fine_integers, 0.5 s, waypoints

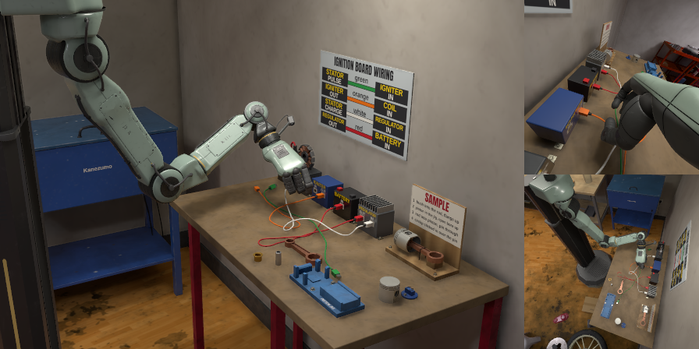R 655 116 60, 32 3 -95, 21 -98 4, 12, tips 22 34 129, 24 78 130, 8 52 90, -14 48 80. Base. Camera 217 -1505 734, 18 92 -35, 98 -19 0
65499,11573,5971,30769,3346,5181,1169,2244,3432,12870,2353,7824,13044,788,5198,8983,-1366,4838,7956,0,0,0

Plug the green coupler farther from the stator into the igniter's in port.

64959,10574,6534,30886,3310,5055,1496,2243,3123,12872,2253,8228,13044,787,5202,9000,-1367,4838,7928,5,0,1
